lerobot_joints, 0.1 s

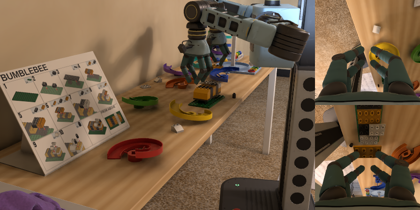R joints 104 26 -91 131 -72 93 -58, 264 -57 166, -5 -14 -99, 95 -31 -1, 35, tips 18 -25 131, 19 26 131, -19 15 129, -19 -15 129. L joints 100 102 -84 130 -80 103 -1, 310 389 189, -1 -2 -100, 87 -50 0, 13, tips 19 14 131, 19 -15 131, -19 -14 131, -19 14 131. Torso joints 569. Base. Camera 188 1657 492, 19 -94 -30, -98 -20 0
{"right_j1.pos": 104.1, "right_j2.pos": 25.7, "right_j3.pos": -90.9, "right_j4.pos": 130.5, "right_j5.pos": -72.1, "right_j6.pos": 92.8, "right_j7.pos": -57.9, "right_grip.pos": 31, "right_thumb_x.pos": 18.3, "right_thumb_y.pos": -25.2, "right_thumb_z.pos": 130.8, "right_index_x.pos": 18.6, "right_index_y.pos": 25.6, "right_index_z.pos": 131.1, "right_middle_x.pos": -18.6, "right_middle_y.pos": 15.2, "right_middle_z.pos": 128.9, "right_ring_x.pos": -18.6, "right_ring_y.pos": -14.5, "right_ring_z.pos": 128.7, "left_j1.pos": 100.0, "left_j2.pos": 102.5, "left_j3.pos": -83.6, "left_j4.pos": 130.4, "left_j5.pos": -80.0, "left_j6.pos": 103.4, "left_j7.pos": -0.9, "left_grip.pos": 12, "left_thumb_x.pos": 18.6, "left_thumb_y.pos": 14.5, "left_thumb_z.pos": 131.1, "left_index_x.pos": 18.6, "left_index_y.pos": -14.7, "left_index_z.pos": 130.9, "left_middle_x.pos": -18.6, "left_middle_y.pos": -14.4, "left_middle_z.pos": 131.3, "left_ring_x.pos": -18.6, "left_ring_y.pos": 14.4, "left_ring_z.pos": 131.1, "t1.pos": 568.9, "forward.pos": 0.0, "left.pos": 0.0, "turn_left.pos": 0.0}

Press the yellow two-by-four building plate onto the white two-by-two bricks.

{"right_j1.pos": 102.5, "right_j2.pos": 25.5, "right_j3.pos": -93.1, "right_j4.pos": 130.4, "right_j5.pos": -75.1, "right_j6.pos": 91.5, "right_j7.pos": -58.1, "right_grip.pos": 18, "right_thumb_x.pos": 18.3, "right_thumb_y.pos": -18.8, "right_thumb_z.pos": 129.5, "right_index_x.pos": 18.6, "right_index_y.pos": 14.9, "right_index_z.pos": 128.3, "right_middle_x.pos": -18.6, "right_middle_y.pos": 16.1, "right_middle_z.pos": 128.9, "right_ring_x.pos": -18.6, "right_ring_y.pos": -15.3, "right_ring_z.pos": 128.6, "left_j1.pos": 100.0, "left_j2.pos": 102.4, "left_j3.pos": -83.6, "left_j4.pos": 130.3, "left_j5.pos": -80.0, "left_j6.pos": 103.4, "left_j7.pos": -0.9, "left_grip.pos": 12, "left_thumb_x.pos": 18.6, "left_thumb_y.pos": 14.5, "left_thumb_z.pos": 131.0, "left_index_x.pos": 18.6, "left_index_y.pos": -15.1, "left_index_z.pos": 130.9, "left_middle_x.pos": -18.6, "left_middle_y.pos": -13.6, "left_middle_z.pos": 131.2, "left_ring_x.pos": -18.6, "left_ring_y.pos": 14.5, "left_ring_z.pos": 131.1, "t1.pos": 568.9, "forward.pos": 0.1, "left.pos": 0.1, "turn_left.pos": 0.0}
